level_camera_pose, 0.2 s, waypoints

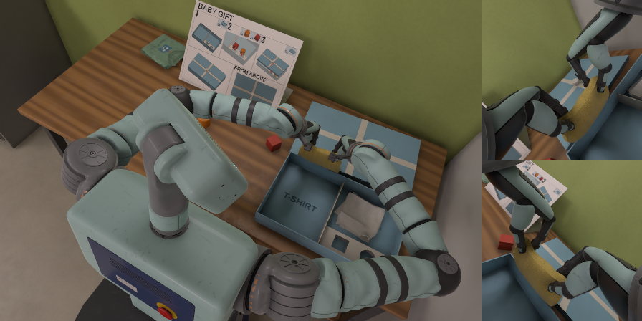R 342 847 593, -19 98 12, 23 -7 97, 4, tips 14 25 105, 18 41 105, 4 42 106. L 271 847 629, 20 97 -9, -68 8 -73, 3, tips 13 -27 105, 19 -42 106, 4 -44 105. Base. Camera 994, 5 83 55, 100 -7 0
R586712398481598512523493597004t500500500i500500500m500500500 L568712407520597491432508427003t500500500i500500500m500500500 B500500500

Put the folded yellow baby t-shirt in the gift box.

R583713394482597513522491597000t502526490i498485493m500492496 L566713403521597492432509427000t502474490i497516492m500507496
